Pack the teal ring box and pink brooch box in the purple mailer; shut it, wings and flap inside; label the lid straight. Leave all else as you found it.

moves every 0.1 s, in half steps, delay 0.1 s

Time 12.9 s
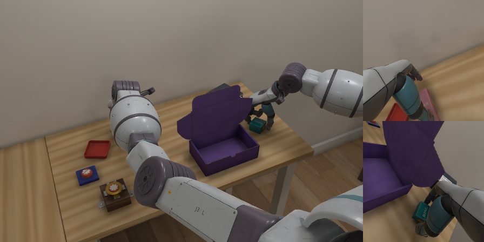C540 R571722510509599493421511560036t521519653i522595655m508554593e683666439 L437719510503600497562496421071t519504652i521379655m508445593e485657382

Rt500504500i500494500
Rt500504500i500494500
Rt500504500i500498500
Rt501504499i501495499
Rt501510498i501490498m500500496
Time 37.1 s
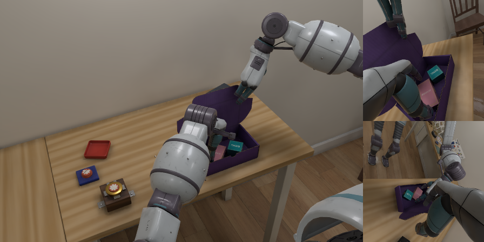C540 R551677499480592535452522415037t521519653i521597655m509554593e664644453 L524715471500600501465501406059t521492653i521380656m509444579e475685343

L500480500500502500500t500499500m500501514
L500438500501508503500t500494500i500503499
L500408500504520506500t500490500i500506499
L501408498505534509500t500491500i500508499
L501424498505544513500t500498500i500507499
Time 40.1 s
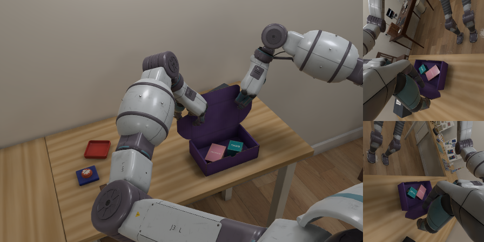C540 R552688501480591536451522416014t522534654i523581655m509554593e666649451 L500688479487591539405478521015t522467654i523418655m509445592e465657361

R506512502500502500500t500509500i501494500 L492512499501496498500t500500499i500501500
R505506504498508504500t500501500i501496500 L494508500502492496500t500497499i500503499m500500499
R505500504496514505500t500501499i500497499m500500499 L494504498500488494500t501494498i501506497m500500496e493502486
R506498502495516507500t501504498i501493498m500500496 L495500496501484492500t502489497i502511496
R507496499495518507500t501509497i501490496 L495496496502482490500m500500496
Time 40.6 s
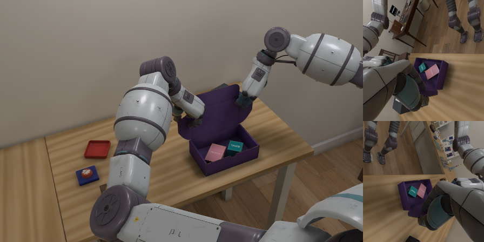C540 R553689502480591535443518420004t521540653i524574655m509554592e668651449 L499689478488591539402482512002t521459651i524428652m509445589e464658358

R509498493493524510500m500500496 L498498490503476488500t501492499i501506499m500500496
R512494492493532512500t501505499i500496499m500500496 L499494487504468486500t501495499m500500496
R514496488490534513500t502504499i500496499m500500496 L503496482504466484500i500505499m500500496
R511496483490534513500t503505498i501494498m500500496e549516482 L506496481504466484500t502495499i501508498m500500496
R508496482492534514500t504506498i501492497m500500496e549514482 L508498482504464484500m500500496
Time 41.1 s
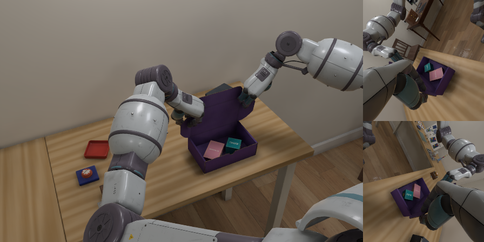C540 R556688499480592533422506437000t520545651i524571654m509554585e678655445 L499688475489592538401494485000t520454650i525429653m509445583e461664349

R502498479492534514500m500500496 L513498484504464484500m500500496
R495498476493534512500t504507499i502491498m500500496 L519498486504466486500t503494499i501508498
R489498474493534510500m500500496 L528498490503468488500t504494499m500499498
R484498476493532510500i501493498m500501497 L529500497502468490500t504493498
R480500481494530508500t502508498i501493498 L527500503504470491500t503492498i501506498
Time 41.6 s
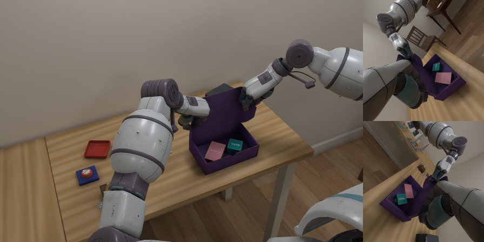C540 R554688493482592533407495464000t523546651i526566653m509555579e686660441 L505688472488593536411506455000t522453651i525434652m509444579e461670340

R478500484496528509500t500502500i499499500m500501499 L524500506503472493500
R479500487497524507500t500501500i499500500 L521500507503476493500t501493498
R488498493498514504500t499500500i499501500 L514498504504486495500
Rt500501500i500501501m500500501 Lt500495499i501504499
Rt499500500i500502501m500499503 Lt500496499
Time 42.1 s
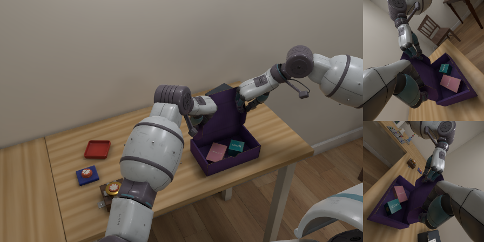C540 R550688490483593534402490481000t522545652i525566653m509556579e686662440 L509688473487592536420511441000t523452651i525434653m509444579e462673338

Rm500499505
Rt499498501i499506501m500499513 Lt499497499i500503499
Rt500498501i499506501 Lt499499500i499500500
Rt500498501 Lt499500500i499499500
Rm500500503 Lt500501501i500498501m500501501
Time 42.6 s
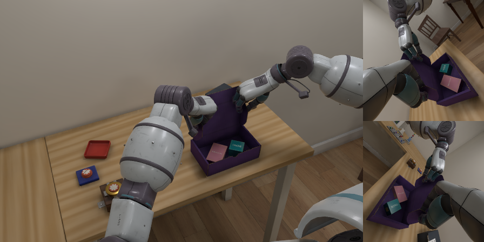C540 R550688491483592534402490481002t521541654i524573655m509554592e686662440 L509688473487592536420511441000t522453652i525433653m509444579e462673338

Lt500501501i500498501m500501503
Lt499504501i499494502m500502507
Rt501502500 Lm500501512
Rt501503499
Lt500501500
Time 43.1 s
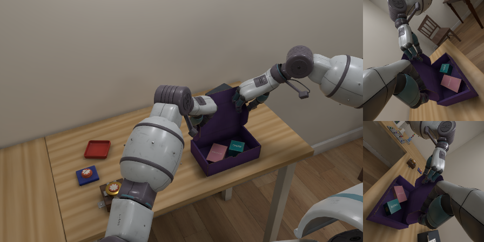C540 R550688491483592534402490481003t521541654i524574655m509554593e686662440 L509688473487592536420511441002t521459653i524427655m509446590e462673338

Rt501504499 Lm500500503
Lt501499500
Lt501498500m500500501
Lt501497500
R501500498t500501500i500497500 L503500499t500498500i500503500
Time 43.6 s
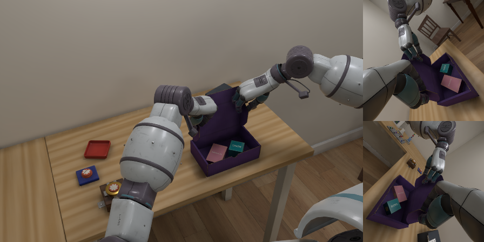C540 R550688491483592534402490481001t522543653i524574655m509554593e686662440 L509688473487592536420511441002t521459654i524427655m509446593e462673338

R502502494504502502500i501495500 L505500498502498501500i500505500
R505502493506504502500 L509502495503496503500i500506500
R506502492506504502500i501494500 L511502494505496504500i501506500
R504502491t500503499i500498500 L509500493505496504500t501495499i501503499
R501504492504502502500t500507498i500496498m500500499 L507502494504496502500t501490497i501506497m500500497
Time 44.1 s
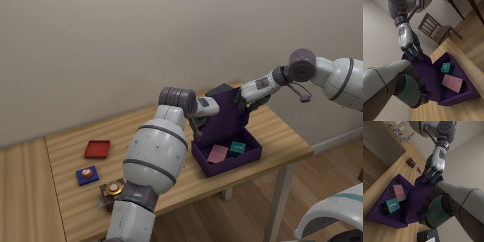C540 R551688489483591538402489482000t521542654i525567655m509554593e689663438 L511688472483591538421511439000t521458654i525435655m509446593e462674337

R502504490504504502500t501512496i501492496m500500496 L505504493504496500500t502485496i502510495m500501496
R504508486506502502500t502515495i502489495 L507508490506498500500t502485495i502509495
R508510482509500504500t502513496m500500496 L510510482509500504500t501489497i501507497m500500496
R510514476515498506500m500500496 L512514477514502508500t501489497i501509497m500500496
R512520472518496508500m500500496 L514520473518504510500t501489497i501510496m500500496
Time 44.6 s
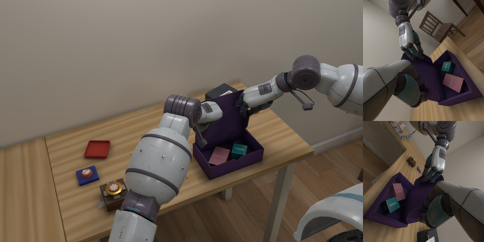C540 R553690485481587545402487483000t521546652i525564653m509554588e694666434 L512690469480587545422513439000t521453652i525436654m509446587e462677330

R512528471523496508500m500500496 L514526471521506513500m500500496
R510534472527496507500m500500496 L514532471524506515500m500500496
R510538472529494508500 L516538472526506515500
R511542474531494509500m500500496 L514542473526506515500m500500496
R510546476531494509500 L513546475527506518500
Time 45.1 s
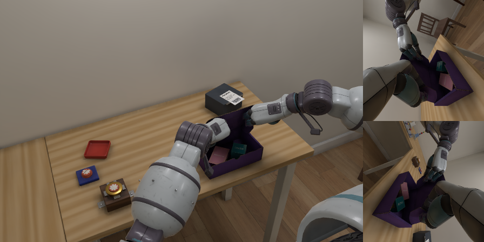C540 R556697478472572564404485475000t520546652i525564653m509554582e704673424 L515696462472572563417515446000t520453653i525436654m509446582e463684315

R509548480531496509500 L511548479527506518500
R507546483529496508500m500501498 L510546482525504517500t503488496m500498499
R505542487526496506500 L508542486524504515500
R503536493524498506500 L507538490521504513500
R502528496517500505500 L504530495515502511500
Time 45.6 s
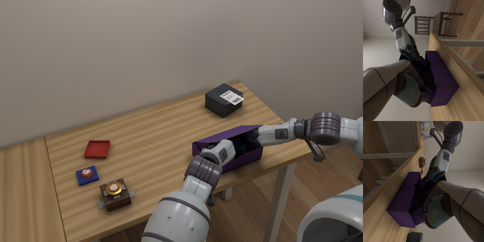C540 R558706474465551579407486467000t519546652i525564653m508555578e710683411 L517705457466551579413514453000t519454652i525436654m509445579e468691300

R498516499 L503518499
hold
L501506503500500500500
Rt505512496m500501500
Lt506488496
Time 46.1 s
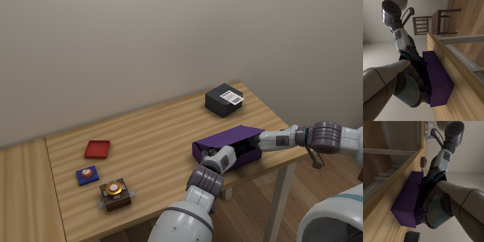C540 R558707474464547581407486466000t519546652i525564653m508555578e710685408 L517707457464547581412514454000t519454652i525436654m509444579e470693298

Rt503507498i501495498 Lt503493498i501506498
R497504501498500499500t500501500i500499500m500499500 Lt500499500i500501500
Rt499500500i500501500 Lt500501500i500499500
R497502503t500499500
Ri500501500 Lt501500500i500499500
Rt501500500i500502500 Lt501500500i500498500
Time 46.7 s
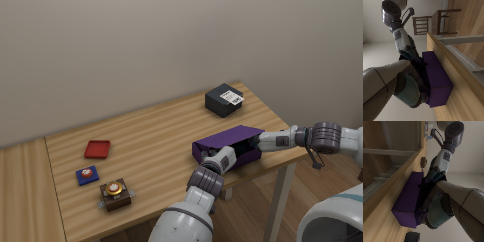C540 R558707474464547580407486466000t518543653i525565653m508554578e710685408 L517707457465547581413514454000t518456653i525435654m509444579e470693298

Rt501497499i499504500 Lt500503500i499496500
Rt502492500i499511501m500498504 Lt502508500i499489501m500501505
Rt502491500i498511501m500499508 Lt502510500i498488501m500501509
Rt503492500i499509501 Lt504509500m500500506
Ri499505501m500501510 Lt503506500i499495500m500500503
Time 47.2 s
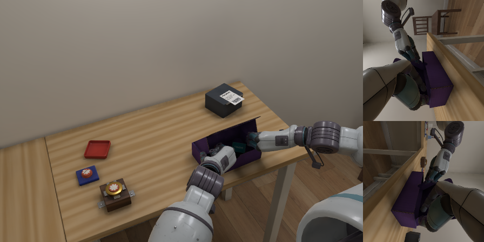C540 R558708474464548580407486466009t520535653i524576654m508553583e710685408 L517707457465547581413514454009t520465653i524424655m509446585e470693298

Rt501501501 Lt501500500m500500503
R503498493t500503501 L502496490t500496500m500500503
R514490473m500501503 L511488470
R523478456498502499500 L514480447498500499500t499497500m500500503
R529466447488504497500 L507474431494500498500m500500503
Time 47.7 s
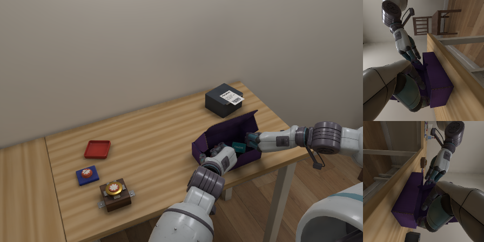C540 R560706471464548580407486467011t522536653i523579655m509554592e713685406 L518706453465547581413514454011t522464653i523421654m509445589e469693294

R529462452476506496500 L482468436491500496500
R523458471464510493500 L439470455483502495500m500500502
R518458488454512491500 L406474480475504492500e405378494
R515458495450514490500 L393476507470504489500e410372518
R512458492450514490500t500501500 L396480530468504489500e432394543
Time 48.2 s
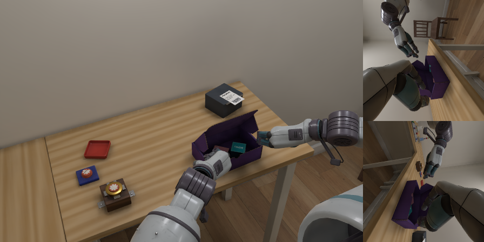C540 R567697461473570566404483479011t522536653i523579655m509554593e715677412 L506698441468560574412511453010t521464653i523421654m509445593e452670288

R507456488451518492500 L409482561468504489500
R501458487452524495500 L427488586470504489500
R489460489455528494500 L440492601472504490500
R479462489458532495500 L447496606472504490500
R468464484462536497500 L452498608472502490500
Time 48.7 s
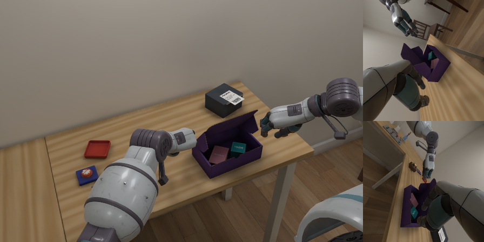C540 R567687457488593534401485506010t522537653i523579655m509554593e704676422 L486696460478580556411507454010t521464653i523421654m509445593e448661315

R464466483467540497500 L466498605472502490500
R459466483471542496500 L500504602470502489500
R457470484473544497500 L536508594467504490500
R455476488474546495500 L573514574467504490500
R456482492479546493500 L592518554471502492500e555484606
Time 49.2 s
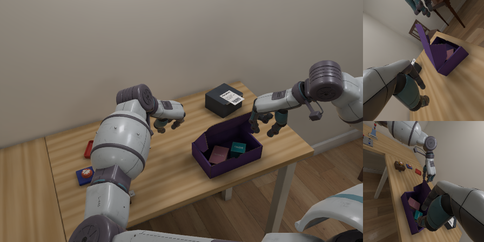C540 R557679451498600508412494546010t522537653i523579655m509554593e679681430 L487698485489594532410504457010t521464653i523421654m509445593e461659353

R455490494484546491500 L599520542474502494500
R456494497487544490500 L600518540474502494500
R463498500491536492500 L603520539475502492500
R475500502496524494500 L595518538477502492500
R488502502499510497500 L576516530483502495500
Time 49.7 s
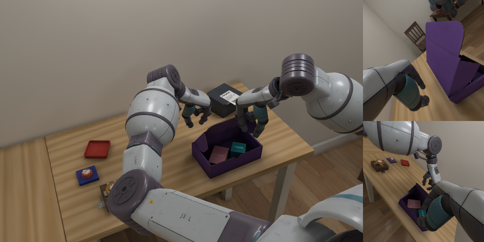C540 R547676450505600494435508576010t522537653i523579655m509554593e657682433 L513703495498600508409501459010t521464653i523421654m509445593e478657376

L554508521488502497500
R501500498500500500500 L527504509
hold
hold
hold
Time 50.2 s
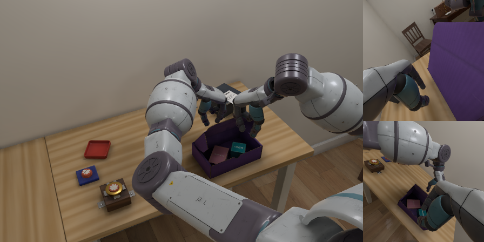C540 R546677450505600493437509577010t522537653i523579655m509554593e657682433 L523705499500600500408500460010t521464653i523421654m509445593e484656382

R498500514499498497500t499503500i500497500 L507512483500498500500t500503500i499496500e484508482
R497500527495496496500t500505500i501494500 L514524467500496500500t500507500i499493500
R495502528495496496500t500506500 L511528463500494500500t501510500i499490500
R492506523495496496500t500505500i501494500 L507520473t501511500i499489500
R493510517t500505500i501494500 L508514482499498497500t500512500i499488500
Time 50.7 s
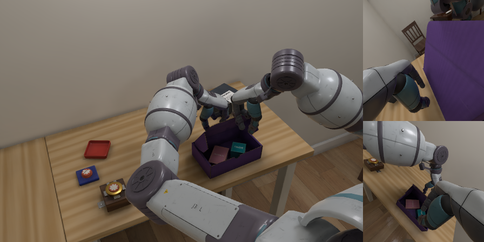C540 R545677455508599490436513576002t522542654i524574655m509554593e655680435 L525709493499600500410500457021t521471653i522413654m509445593e480660375

R498518510t499505500i500494500 L507512488t500510500i499490500
R504528495t500505500i501494500 L505508493t500506500
R510536481501500503500t500505500i500495500 Li500498500
R514542471503500503500t500502499i500497499 L501502498
R515542469t500507498i501492498m500500499 L501502498t500501500
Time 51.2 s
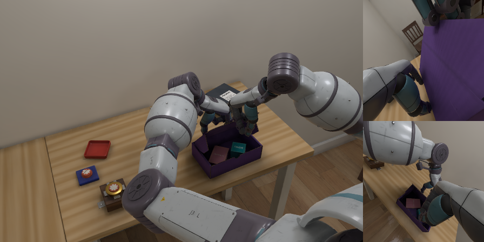C540 R546684454508599490435513575000t521548654i525567656m509554593e659684431 L526711491500600500410500456037t521482653i521402654m509445593e479662374

R510534481505500504500i501495499m500500496
R502524494508498508500t500505499i500499500m500500497
R498520506511500509500t500505499i500498499m500500498e530508486 Lt501501501
R497524507513500510500t500504499i500499500
R496530509512500512500t500506499
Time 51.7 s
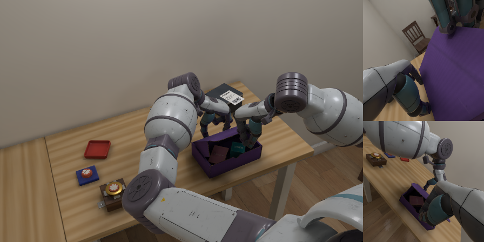C540 R547691451502600498434503575000t521547654i525562654m509554589e667688427 L526711491500600500410500456038t519482653i521402654m509445593e480662374

R498536510511500511500t501506498i501500500m500500498 Lt503501500
R499540508506502507500m500500498
R498542504t500504498i500499499 Lt504500500
R499544502498502499500t500504498
R497540501495500496500i500498499m500500498
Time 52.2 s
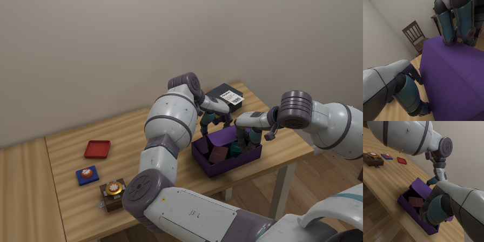C540 R546700452496600505434494575000t521549653i526565655m509555587e672692421 L526712491500600500410500456038t520483653i521402654m509445593e479662374

R494532500489500491500 Lt503500500
R487522499484500487500 Lt503500500
R485512505484500487500 Li500499501
R487504510484500487500
R494502508488500488500 Li501499500
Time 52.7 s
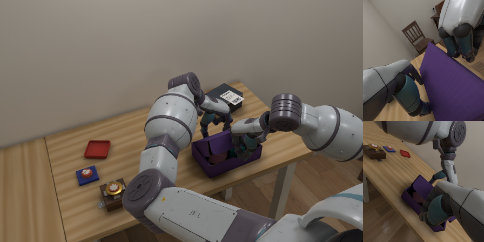C540 R545706452505600495435507575000t521549653i525566655m509554585e665692423 L526712491500600500410500456039t521483653i521402655m509445593e480662374

R501500498 Lt503500500
R516502468500500500500
R529500443505500504500e540512482
R530496439508498508500
R523482451509500510500i500498499 Li499500500
